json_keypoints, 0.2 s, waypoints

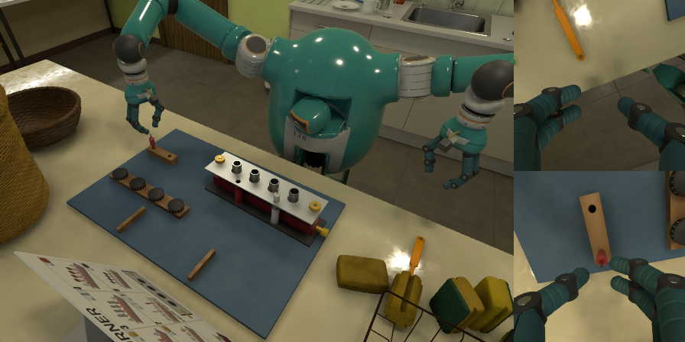R 293 -485 121, -1 2 -100, 91 -41 -1, 21, tips 0 -19 145, 12 19 146, -12 19 146. L 318 313 190, -1 0 -100, -64 -77 1, 37, tips 0 28 146, 12 -27 147, -12 -26 146. Base. Camera 970 66 683, -71 -21 -67, -31 95 2
{"right": {"points": [294.4, -487.1, 241.3, 274.7, -476.9, 121.6, 312.2, -493.6, 121.1], "thumb": [0.0, -19.2, 145.3], "index": [11.5, 18.8, 146.4], "middle": [-11.5, 19.2, 146.5]}, "left": {"points": [319.5, 313.5, 309.9, 299.5, 290.8, 190.2, 336.2, 335.1, 189.5], "thumb": [0.0, 27.9, 145.8], "index": [11.5, -27.0, 146.8], "middle": [-11.5, -26.4, 146.5]}, "base": [0.0, 0.0, 0.000]}

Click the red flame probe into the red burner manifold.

{"right": {"points": [293.6, -486.5, 231.3, 273.8, -476.2, 111.6, 311.6, -493.0, 111.1], "thumb": [0.0, -19.4, 145.4], "index": [11.5, 19.4, 146.5], "middle": [-11.5, 19.7, 146.5]}, "left": {"points": [319.5, 313.2, 309.8, 299.5, 290.7, 190.1, 336.1, 334.7, 189.4], "thumb": [0.0, 27.8, 145.9], "index": [11.5, -27.4, 146.0], "middle": [-11.5, -26.1, 146.2]}, "base": [0.0, 0.2, 0.000]}
